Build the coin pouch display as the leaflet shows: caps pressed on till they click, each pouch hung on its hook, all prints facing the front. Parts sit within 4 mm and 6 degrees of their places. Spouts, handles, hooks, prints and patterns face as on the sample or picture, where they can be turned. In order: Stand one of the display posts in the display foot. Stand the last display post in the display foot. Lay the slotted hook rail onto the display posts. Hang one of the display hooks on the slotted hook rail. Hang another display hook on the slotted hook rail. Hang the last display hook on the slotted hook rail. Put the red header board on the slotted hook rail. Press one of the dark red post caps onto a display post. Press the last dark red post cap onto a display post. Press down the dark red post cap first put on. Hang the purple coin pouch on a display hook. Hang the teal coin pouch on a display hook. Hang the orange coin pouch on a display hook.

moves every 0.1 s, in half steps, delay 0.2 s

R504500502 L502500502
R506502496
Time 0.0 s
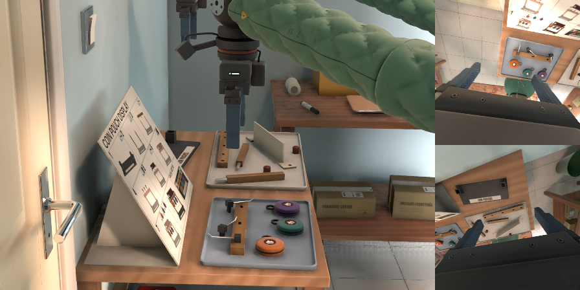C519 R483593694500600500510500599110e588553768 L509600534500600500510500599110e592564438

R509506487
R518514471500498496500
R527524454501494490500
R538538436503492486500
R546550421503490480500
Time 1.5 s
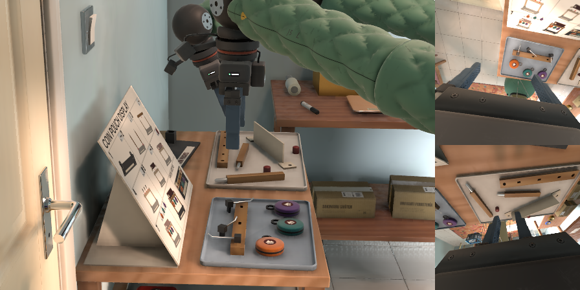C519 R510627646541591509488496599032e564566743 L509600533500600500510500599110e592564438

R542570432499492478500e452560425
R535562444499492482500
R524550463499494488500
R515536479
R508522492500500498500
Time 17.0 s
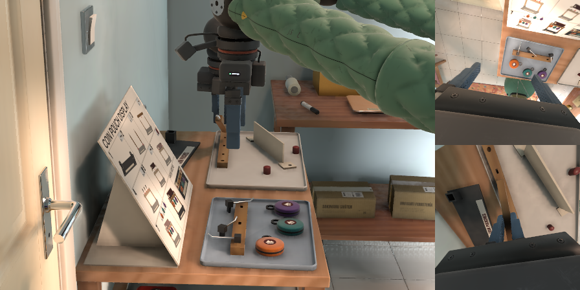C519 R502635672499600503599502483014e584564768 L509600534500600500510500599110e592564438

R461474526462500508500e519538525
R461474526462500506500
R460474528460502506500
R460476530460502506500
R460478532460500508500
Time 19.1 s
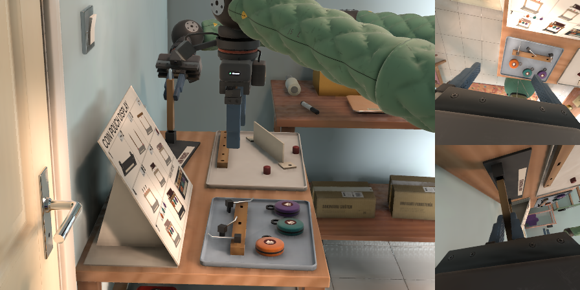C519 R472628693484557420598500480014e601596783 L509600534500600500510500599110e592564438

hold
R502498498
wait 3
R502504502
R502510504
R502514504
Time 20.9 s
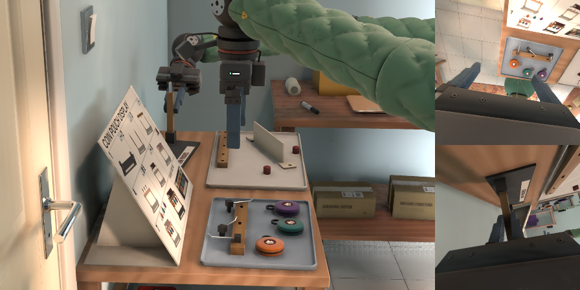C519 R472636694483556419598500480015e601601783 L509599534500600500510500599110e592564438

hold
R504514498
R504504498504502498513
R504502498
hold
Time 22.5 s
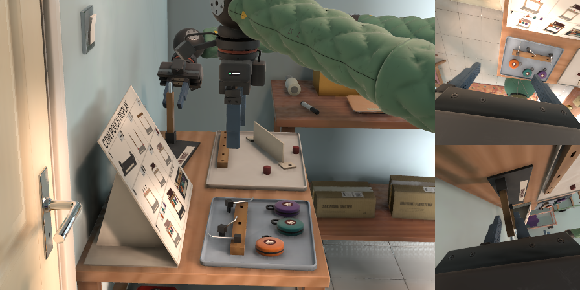C519 R473632699483557420598500479027e604598785 L509600534500600500510500599110e592564438

R529486512518498501500e490488495
R540496498526498499500e490480495
R549502479532496498500e486468493
R552510469536496498513e477470487
R550518463540494496500
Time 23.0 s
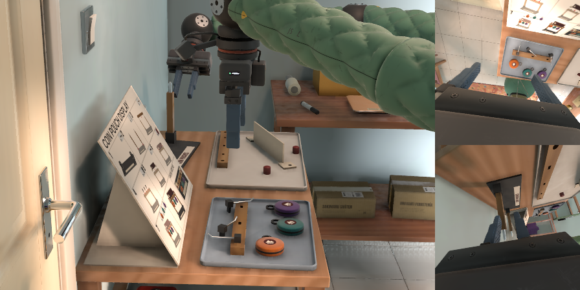C519 R481629701485570430598502482027e609590788 L509599534500600500510500599110e592564438

R550518461540494496500
R548524459540494496500
R546524461538494496500
R546524461538494494500
R544526461538494494500
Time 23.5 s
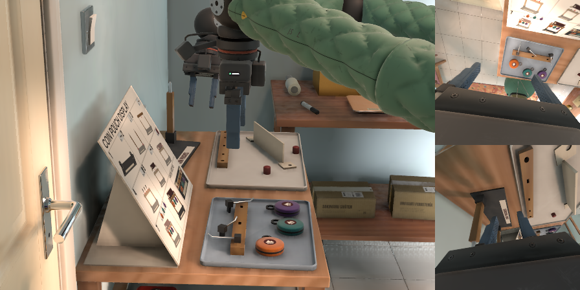C519 R493635691491590458599504488040e605582786 L509600534500600500510500599110e592564438

R542528462540494494500e437474453
R540532464538494494500e435476450
R536530468534494494500
R529528476528494494500
R519526485520496497500
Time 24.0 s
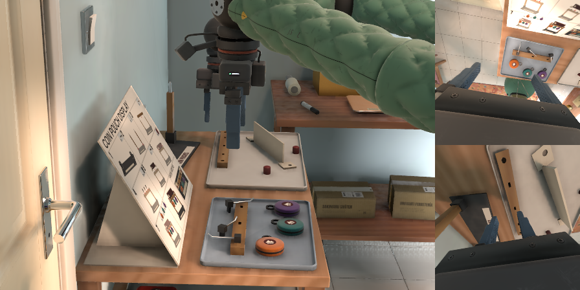C519 R503642682498599489600502494040e595574778 L509600534500600500510500599110e592564438

R514526491512498497500
R508516496
hold
R504500502500500500500
hold
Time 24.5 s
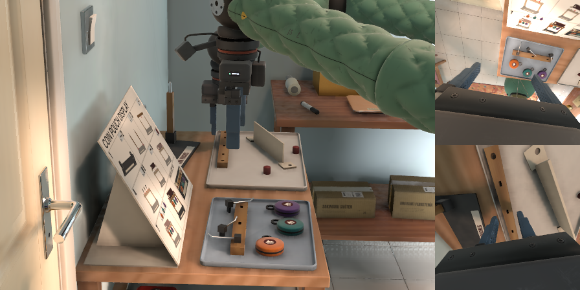C519 R506647679500600499600500496040e590573775 L509600534500600500510500599110e592564438

hold
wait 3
R500502502
hold
R502502502
hold
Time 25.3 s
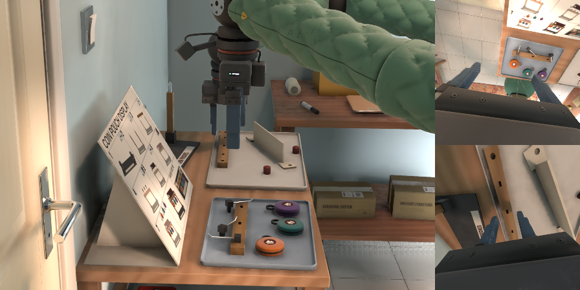C519 R506647679500600500600500496040e590573774 L509600534500600500510500599110e592564438

hold
R502506502
R502514502
R502526502
R502534500
R502534500
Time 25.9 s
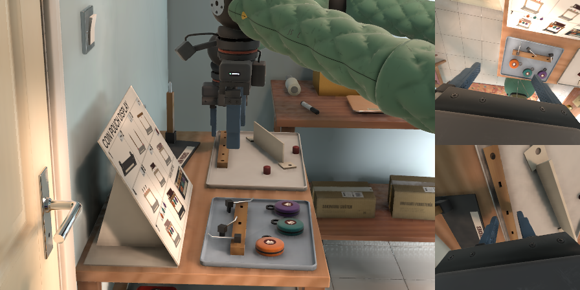C519 R506649680500600500600500496040e590575775 L509600534500600500510500599110e592564438

R502524502
R504512502
hold
R502500500
R500500502500500500460
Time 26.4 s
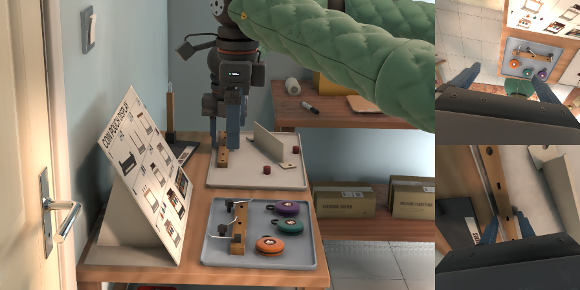C519 R506655679500600500600500496040e590577774 L509600534500600500510500599110e592564438

hold
hold
hold
hold
hold
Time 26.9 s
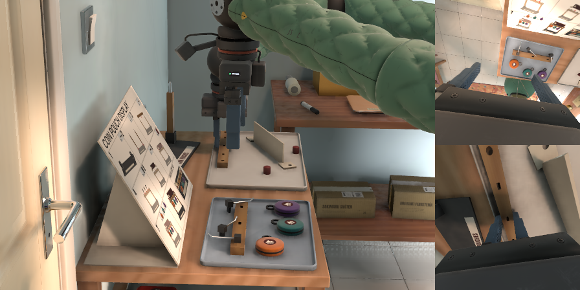C519 R506655680500600500600500496024e589577774 L509600534500600500510500599110e592564438

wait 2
R502490500 L503502512
R502478500 L501508524500498500500
R500460500500502500500e485490487 L501520546500492502500
R496444498e483480483 L502532564500486502500
R482424495500504500500e474472473 L501546582500480502500
R467412490500508500500 L499558590500476502460
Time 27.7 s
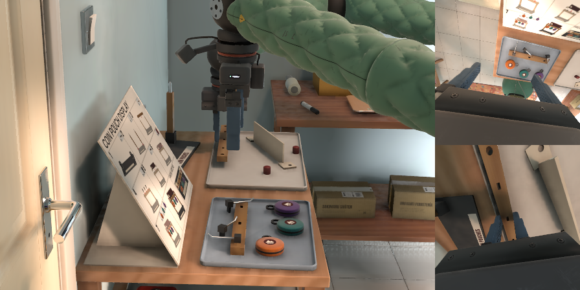C519 R505648679500600500600500495024e590573774 L509604542499600500505500600110e587563442

R453408485500508500500 L499564594500474504460
R445410481500508500500 L501570594500474504460e421512564
R437416479500508502500 L499574590500476504460e424512566
R431420476500508502500 L499574588500476504460
R424428472500508502500 L501578588500474504500
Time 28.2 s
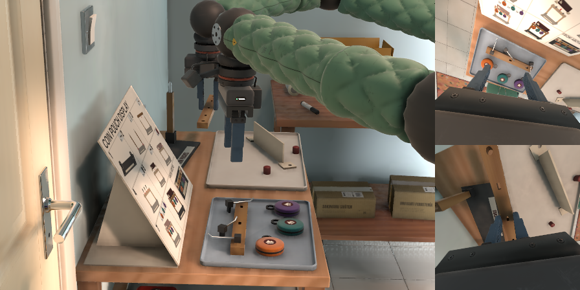C519 R492625675500600500599500488024e583564766 L508621565497600499483501598070e572564454

R420438474500508500500 L501578582502476504500
R427450476500506500500 L502572568502478502500e439534563
R435462478500506502500 L501566556502482502500e449528557
R449482483500504502500e452502435 L500548534502488502500
R461496488500504502500e457514444 L503534518500494502500
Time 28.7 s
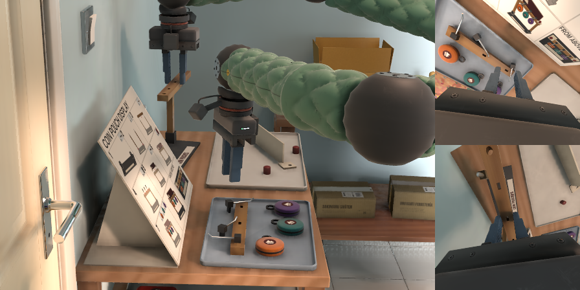C519 R473611669500600500598500482024e572558752 L508640584495600499463499593030e559569468

R473508491e463518454 L502516508
R488520495e470528466
R496514498 L502500500
hold
hold
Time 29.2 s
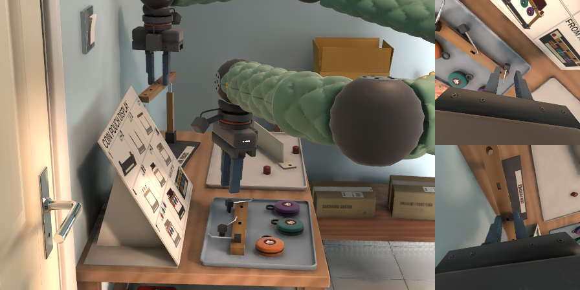C519 R466613667500600500598500480024e568558747 L508645587495600499461499592030e557571470

hold
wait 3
L504498502
hold
hold
hold
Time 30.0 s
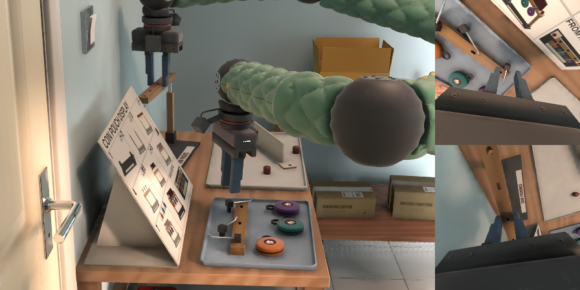C519 R466613667500600500598500480024e568558747 L508645586495600499461499592030e557571470

R502506500
R502510500
R502514500
R502514500
R504522502
R504526502
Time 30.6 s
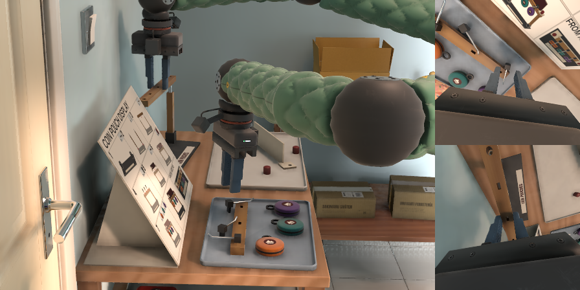C519 R466615667500600500598500480024e568559747 L508645586495600499461499592030e557571470

R504528502
R504524500
R504514500
hold
hold
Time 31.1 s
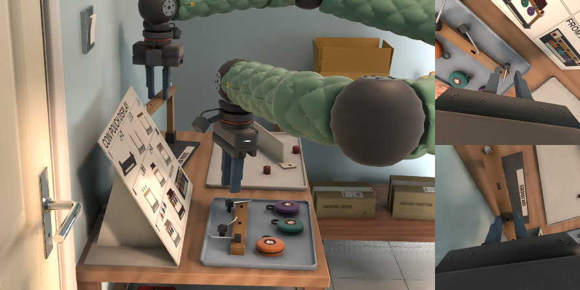C519 R466621667499600500598501480025e568562747 L508645586495600499461499592030e557571470

R502502500500500500512
hold
hold
R502500502
hold
hold
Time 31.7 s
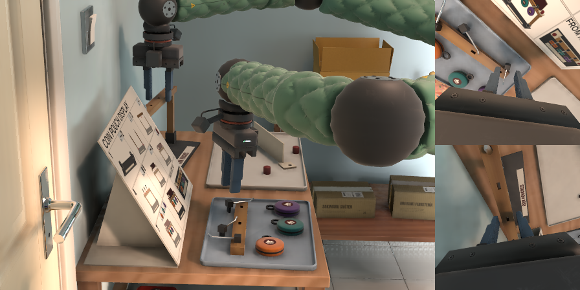C519 R466622667499600500598501480037e568562747 L508645586495600499461499592030e557571470

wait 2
R502490500 L502506502
R504480500 L500514502
R508464502 L500526500
R514456503500498500500 L500534500502500500500
R534460506500492500500 L502532500
R559476509500488500500 L502524500500500500470
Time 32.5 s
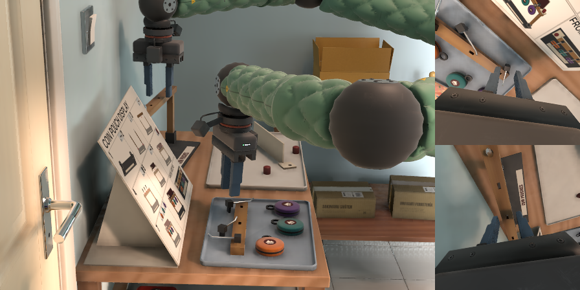C519 R467617667499600500598501480037e569559748 L508648586495600499461499592030e557573470

R583496515500484500500e520514533 L502512502
R597510519500480498483e528516542
R605522518500476498500e533522546
R607530518500476498500e535530548
R605536516500476500500e535532546
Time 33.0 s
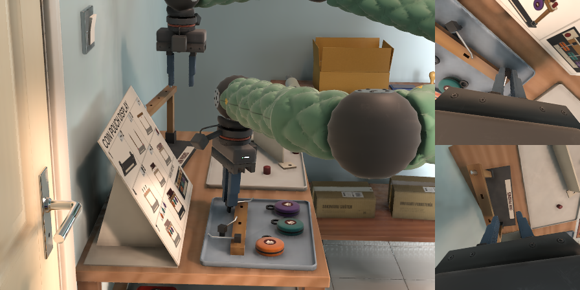C519 R485614670499600500600501493035e579559761 L508653586495600499461499592013e556575470

R603538516500476498500e535534544
R603542516500476498500e532534538
R599544517500476498500e532536536
R597548515500478498500e532538536
R593552513500478498500e528540531
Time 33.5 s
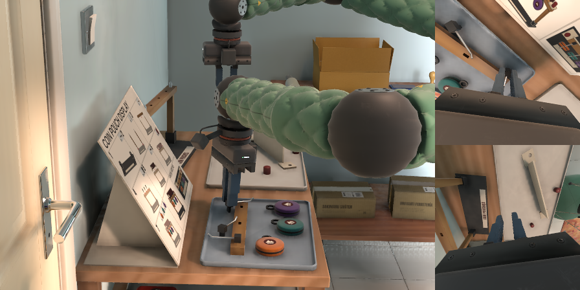C519 R511624674499600500599501515020e593564775 L508653587495600499461499592013e556575470

R579550512500480500500e523536525
R565548508500484500500e517532519
R540536506500490498500e502524506
R524528503
R510514499500498500500
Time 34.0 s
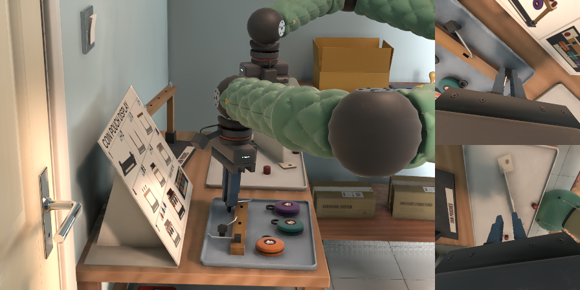C519 R531636677499600500595501532020e602570783 L508653587495600499461499592013e556575470

hold
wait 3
L502500498
R502498496
hold
hold
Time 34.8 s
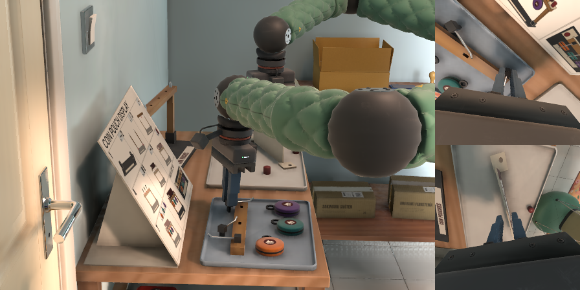C519 R533639677500600500594500533020e602571783 L508653587495600499461499592013e556575470

hold
L502490500
L502478500
L502466500
R502500500 L500458504
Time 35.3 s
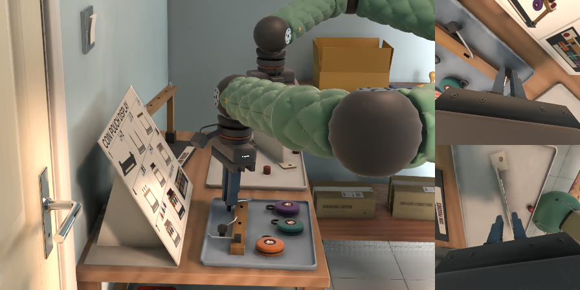C519 R533638677500600500594500533020e602571783 L508651587495600499461499592013e556574470

L493448522500504500500
L484444543500508500500e465484552
L474442568500514498500e452478575
L467444584500518498500e445478591
L465448594500518498500
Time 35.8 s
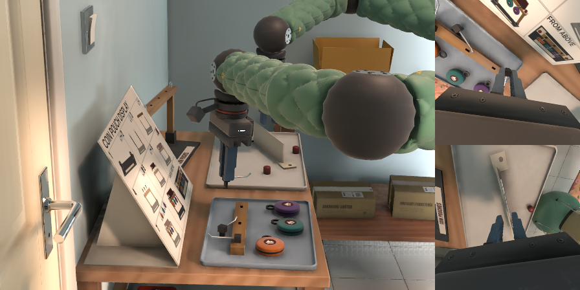C519 R533639677500600500594500533020e602571783 L504638595495600499466499594013e552568477

L463450598500518498500
L462452600500520500500
L461458598500520500500e450496613
L462460600500520500500e454496617
L462462600500518498500e459502618
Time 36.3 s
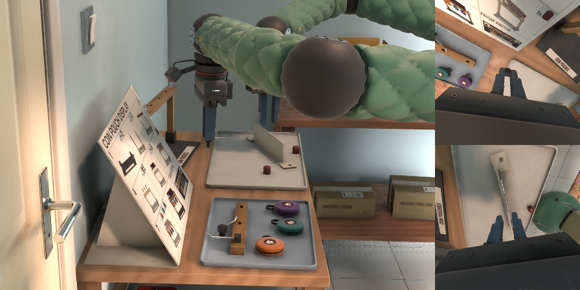C519 R533639677500600500594500533020e602571783 L494626620497600499482500598013e541562501

L461466598502518498500e463508620
L460466600502520500500e467508624
L461470598502518500500e473512622
L460470602500518500500e475516634
L462474600500518500500e482516635
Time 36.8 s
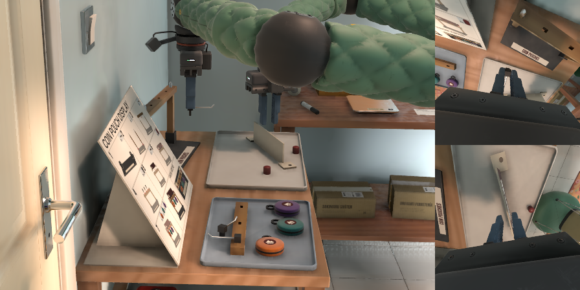C519 R533639677500600500594500533020e602571783 L484616647499600500499500600013e534558528

L460476602500520500500
L461480596502518500500
L463484592502518500500
L470494578500514500500e503528626
L477504561500510500500e506526610
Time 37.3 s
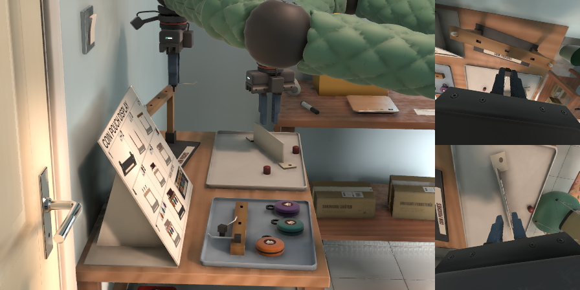C519 R533639677500600500594500533020e602571783 L474611672501600500515500599013e532559558

L484512537e504532580
L491518519
hold
L502506500
L502500498
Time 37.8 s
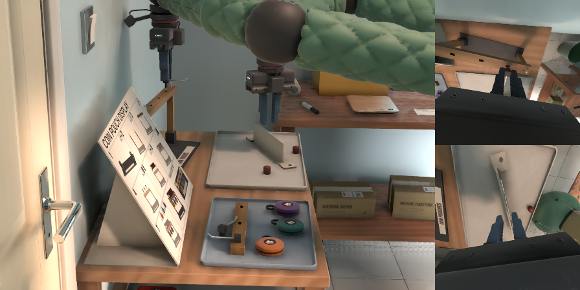C519 R533639677500600500594500533020e602570783 L470614682501600500520500598013e533561570

hold
hold
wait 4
L504498496
hold
hold
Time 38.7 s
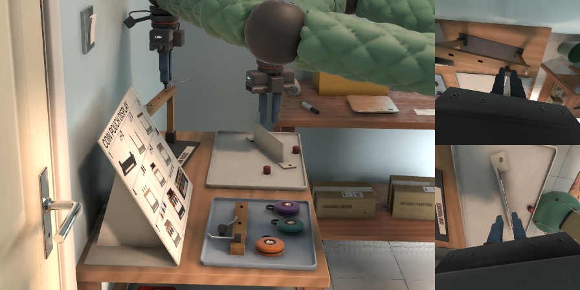C519 R533639677500600500594500533020e602571783 L470614682501600500520500598013e533561570

hold
L502504498500502500500
L502510498
L502516498500502502500
L502516498
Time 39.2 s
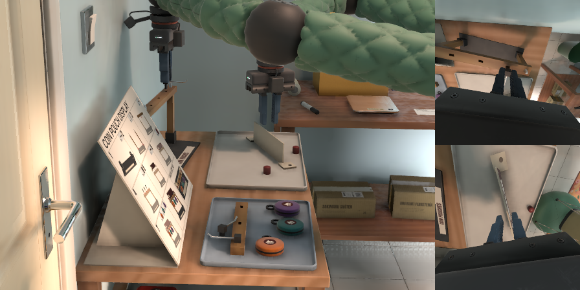C519 R533639677500600500594500533020e602571783 L470615682501600500520500598013e533561570

L502516498
L502516498
L502512498
hold
hold
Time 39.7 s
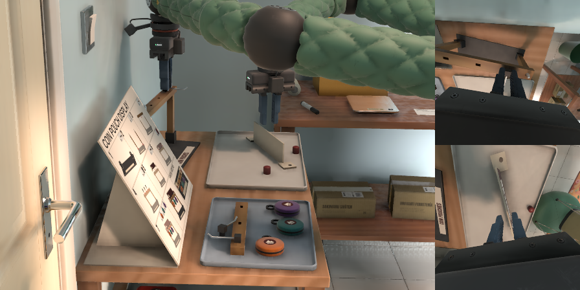C519 R533639677500600500594500533020e602571783 L470619682500600500521500598013e532563570

L502500498500500500513
hold
hold
hold
hold
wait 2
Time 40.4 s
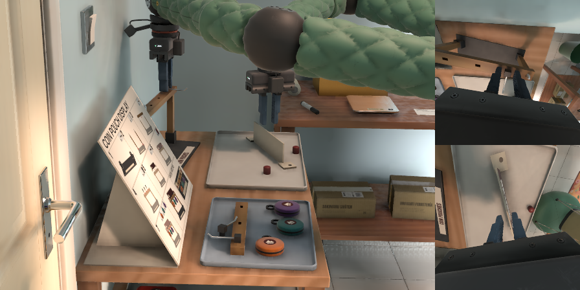C519 R533639677500600500594500533020e602571783 L469619682500600500521500598026e532564570

L504490498
L504478498
L506464492
L507460480e503500512
L514468455502498498500e497502484
L522480431502498496500e493510454
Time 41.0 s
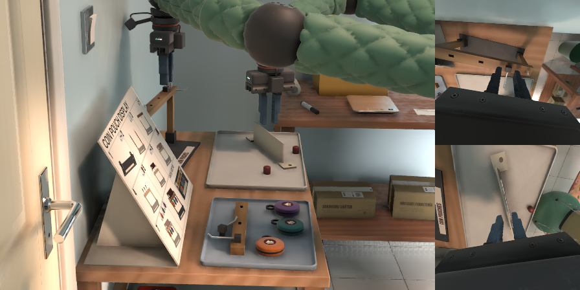C519 R533639677500600500594500533020e602571783 L470613680500600499521500598026e533560568

L527494410500498494500e492520434
L532502396500498492500e492526422
L536510394499498490500e495528418
L536514390499496490500e497530418
L536516394497496490500e502532422
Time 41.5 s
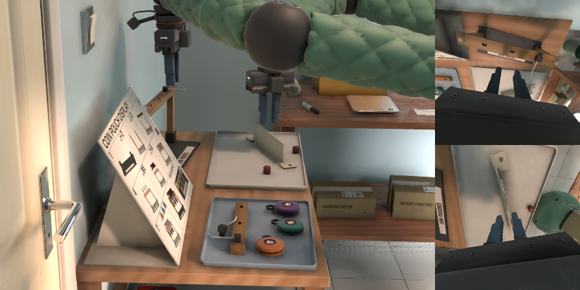C519 R533639677500600500594500533020e602571783 L477611658505600500519499598026e532559544

L536518392497496490500e506534420
L536520392499498490500e508532421
L534522394500498492504
L536524392500498492500
L536524396499498490500
